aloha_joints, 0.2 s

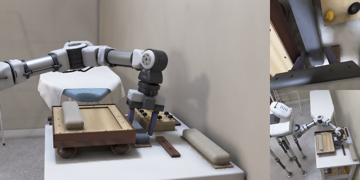R joints -28 100 88 88 71 97 29, 738 -158 34, -18 0 -98, 98 0 -18, 60. Torso joints 487. Base. Camera 464 -1185 384, 24 95 -20, 97 -24 2
[-0.494, 1.751, 1.537, 1.536, 1.234, 1.698, 0.511, 0.55, 0.487, 0.000, 0.000, 0.000]

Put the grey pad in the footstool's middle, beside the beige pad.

[-0.493, 1.758, 1.540, 1.536, 1.261, 1.681, 0.514, 0.55, 0.487, 0.000, 0.000, 0.000]
